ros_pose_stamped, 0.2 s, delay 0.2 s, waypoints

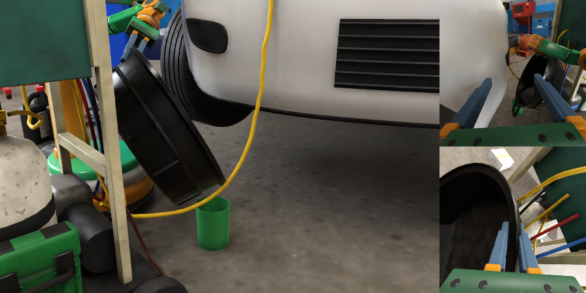R 304 -323 596, -3 -84 -54, -77 -32 55, 14. L 231 137 716, 61 -77 -18, -79 -62 1, 80. Camera 704 -1255 720, -16 93 -34, 99 17 0
right_pose: {position: {x: 0.3042, y: -0.3226, z: 0.5963}, orientation: {x: 0.790, y: -0.382, z: 0.191, w: 0.439}}
right_gripper: {position: 0.0142}
left_pose: {position: {x: 0.2308, y: 0.1366, z: 0.7164}, orientation: {x: 0.693, y: -0.333, z: 0.574, w: 0.283}}
left_gripper: {position: 0.0800}

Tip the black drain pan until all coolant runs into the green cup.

right_pose: {position: {x: 0.3044, y: -0.3207, z: 0.6010}, orientation: {x: 0.788, y: -0.383, z: 0.196, w: 0.440}}
right_gripper: {position: 0.0000}
left_pose: {position: {x: 0.2304, y: 0.1371, z: 0.7164}, orientation: {x: 0.692, y: -0.333, z: 0.575, w: 0.282}}
